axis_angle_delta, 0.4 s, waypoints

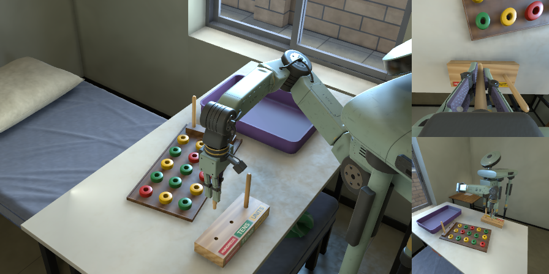R 429 350 136, 0 0 -100, 40 -91 0, 11. Base. Camera -376 884 1065, 67 -42 -61, -51 -86 2

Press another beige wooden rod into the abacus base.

position: -6.6 3.8 -1.3; rotation: 0.77 0.62 0.14 0.3; gripper: 0.0
base: 0.0 0.0 0.0
